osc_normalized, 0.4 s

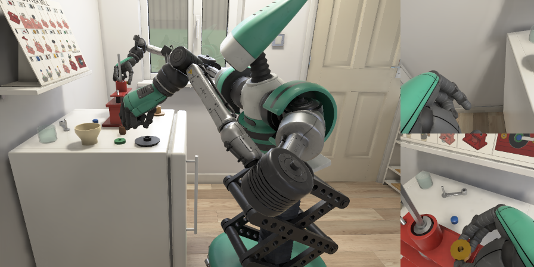R 543 -487 1007, -7 61 -79, 99 -1 -10, 19, tips 15 29 124, 23 65 126, 6 60 123, -10 43 56, -22 42 50. L 519 98 991, 7 -42 -91, -99 -13 -1, 18, tips 15 -23 124, 15 -70 126, 7 -43 74, -10 -40 66, -22 -39 60. Base. Camera 539 794 1219, -25 -90 -35, -96 27 2

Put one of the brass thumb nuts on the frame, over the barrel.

[0.000, 0.004, -0.047, 0.000, 0.000, 0.000, 0.92, 0.000, 0.000, 0.000, 0.000, 0.000, 0.000, 0.000, 0.000, 0.000, 0.000, 0.000, 0.000, 0.000, 0.000, 0.000, 0.000, 0.000, 0.000, 0.000, 0.000, 0.000, 0.61, 0.000, 0.000, 0.000, 0.000, 0.000, 0.000, 0.000, 0.000, 0.000, 0.000, 0.000, 0.000, 0.000, 0.000, 0.000, 0.000, 0.000, 0.000]
